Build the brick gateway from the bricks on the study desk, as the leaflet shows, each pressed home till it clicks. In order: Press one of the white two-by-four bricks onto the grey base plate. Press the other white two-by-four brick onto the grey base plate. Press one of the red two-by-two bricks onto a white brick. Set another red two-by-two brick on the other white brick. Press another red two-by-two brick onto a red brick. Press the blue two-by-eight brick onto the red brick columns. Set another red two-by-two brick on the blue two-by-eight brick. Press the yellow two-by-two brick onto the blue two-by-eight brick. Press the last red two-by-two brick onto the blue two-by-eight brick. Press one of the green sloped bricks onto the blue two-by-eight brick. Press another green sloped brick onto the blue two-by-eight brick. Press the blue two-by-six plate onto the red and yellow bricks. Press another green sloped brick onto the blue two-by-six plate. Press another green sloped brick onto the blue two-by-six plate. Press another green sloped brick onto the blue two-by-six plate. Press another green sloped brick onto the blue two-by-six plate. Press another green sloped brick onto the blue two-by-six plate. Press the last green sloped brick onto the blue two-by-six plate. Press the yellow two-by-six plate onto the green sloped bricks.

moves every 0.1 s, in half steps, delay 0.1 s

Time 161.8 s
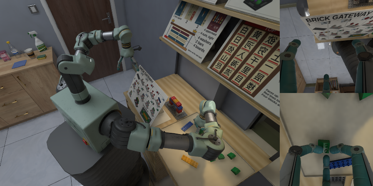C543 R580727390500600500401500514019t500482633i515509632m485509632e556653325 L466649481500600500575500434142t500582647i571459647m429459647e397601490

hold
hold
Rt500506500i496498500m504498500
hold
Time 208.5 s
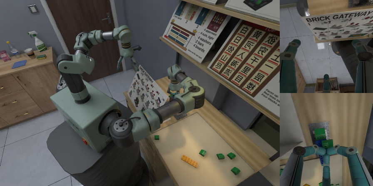C543 R548700448514599509597488479004t500490632i508505633m492505633e549629374 L466650481500600500575500434142t500582647i571459647m429459647e397601490

R499504497
hold
hold
R499498497
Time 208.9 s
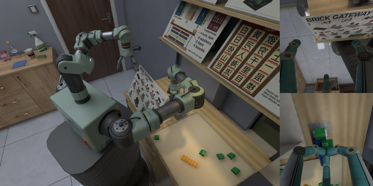C543 R548700449514599509597488480004t500490632i508505633m492505633e549629374 L466649481500600500575500434142t500582647i571459647m429459647e397601490

R497494497i493497494m505495495
R497492497
R497492497500502500500
hold
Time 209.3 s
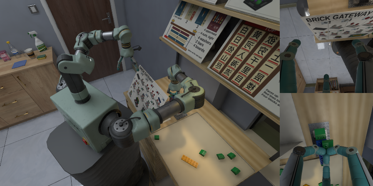C543 R548700449513599509597489480004t500489632i508505633m491505633e549629374 L466650481500600500575500434142t500582647i571459647m429459647e397601490

R499498497
R499500497
R499504497
R499504497
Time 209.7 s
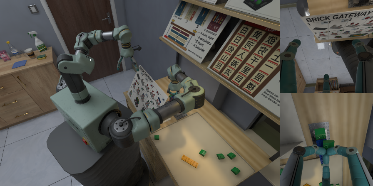C543 R548699448513599509597489479004t500489632i507505633m491504633e549628374 L466649481500600500575500434142t500582647i571459647m429459647e397601490

R499504497
hold
hold
R499498497
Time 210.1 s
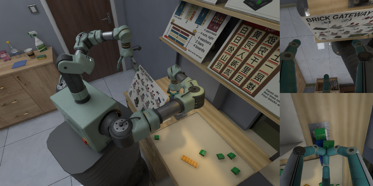C543 R548700448514599509597488479004t500489632i508505632m491504632e549629374 L466649481500600500575500434142t500582647i571459647m429459647e397601490

R499492497t500504498i494496496m507497496
R498492495499494504500
R497492497496488505500
R498494495496488505500
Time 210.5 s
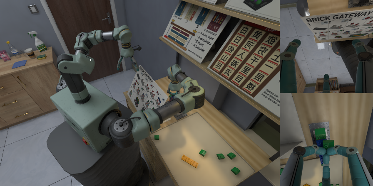C543 R548699448513599508598489481004t500489632i508505633m491504633e549628374 L466650481500600500575500434142t500582647i571459647m429459647e397601490

R497498497
hold
R498502499
R499504497
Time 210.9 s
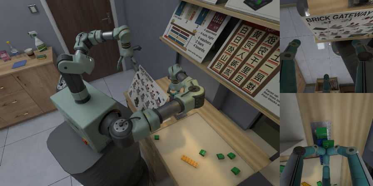C543 R548699448511599507598491485004t500489632i508505633m491504633e549628374 L466650481500600500575500434142t500582647i571459647m429459647e397601490

R499504497
hold
hold
hold
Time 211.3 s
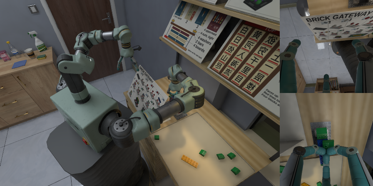C543 R548700448511599507598491485004t500489632i508505633m491505633e549629374 L466649481500600500575500434142t500582647i571459647m429459647e397601490

R499502497
R499504497
hold
hold
hold
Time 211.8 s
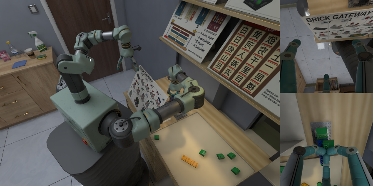C543 R548700448511599507598491485004t500489632i508505633m491505633e549629374 L466649481500600500575500434142t500582647i571459647m429459647e397601490

R498500499t500503498i495497497m505498496
R498498499t500501499i498499499m502499499
Rt500499500i501500500m499500500
R498496499t500497500i502501500m498501500
R499490497t500496500i504502500m497502500
R499482497m496502500
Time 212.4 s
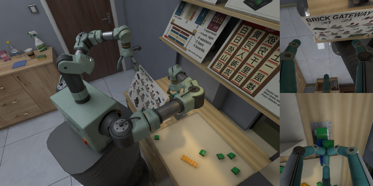C543 R548701448510599507598491485005t500488632i508505633m491505633e549629374 L466650481500600500575500434142t500582647i571459647m429459647e397601490

R499482497i504502500m497502500
hold
hold
hold
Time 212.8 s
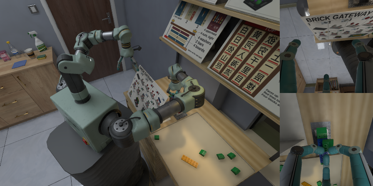C543 R548699448511599507598491485013t500485632i513507633m487507633e549628374 L466649481500600500575500434142t500582647i571459647m429459647e397601490

hold
R498496506491500512500t500505500i496497500m505498500
R497496514485500522500
R496496516486500520500t500505500i495497500m505498500
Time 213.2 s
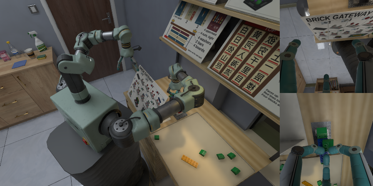C543 R548698448508600505599493485010t500488632i512506633m489507633e549628375 L466649481500600500575500434142t500582647i571459647m429459647e397601490

Rt500504501i495498500m505497500
R495502502t500504501i495498500m504497500
R499508497499500502500t500505500i495497500m504497500
R500514496t500506496i492496494m507495494
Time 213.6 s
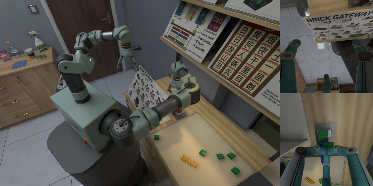C543 R547699450500600500599500485000t500492634i507504634m493504634e546628380 L466650481500600500575500434142t500582647i571459647m429459647e397601490

R499518497t500513489i483490484m517490484
R497522497t500520482i475486473m525485473
R499520497t500520482i474485471m526485471
R497516497t500519484i475485473m525485473
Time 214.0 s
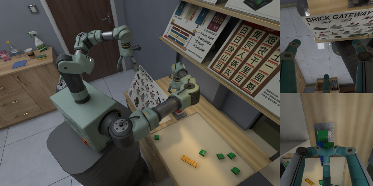C543 R547701450500600500599500485000t500495632i505504632m495504632e546629380 L466649481500600500575500434142t500582647i571459647m429459647e397601490

hold
hold
R497502497
R498488493t500512489i482489482m518489482
R502482479500502500500t500498497i497498494m503498494
